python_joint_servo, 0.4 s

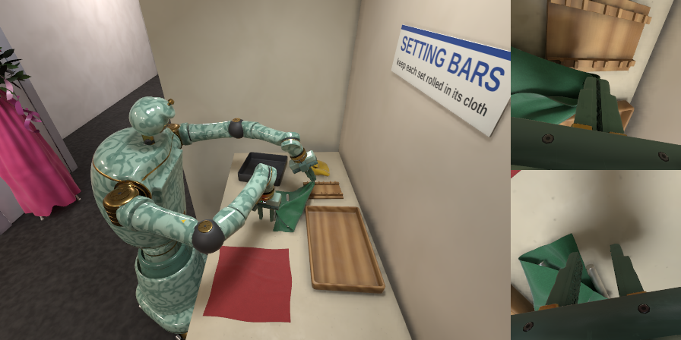R joints 101 26 -84 91 126 -114 27, 547 -101 59, 1 4 -100, -96 27 1, 33. L joints 107 9 -91 51 -131 83 109, 751 94 104, 49 -1 -87, 87 -2 49, 2. Torso joints 226. Base. Camera 577 -816 786, -7 82 -57, 100 5 -5
right.servo_j([1.758, 0.462, -1.465, 1.585, 2.197, -1.981, 0.473])
right.gripper.move(0.033)
left.servo_j([1.867, 0.163, -1.589, 0.884, -2.279, 1.451, 1.905])
left.gripper.move(0.002)
torso.move(0.226)
base.move(0.000, 0.000, 0.000)

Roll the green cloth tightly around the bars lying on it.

right.servo_j([1.789, 0.428, -1.497, 1.558, 2.172, -1.895, 0.721])
right.gripper.move(0.037)
left.servo_j([1.867, 0.163, -1.589, 0.885, -2.280, 1.450, 1.906])
left.gripper.move(0.003)
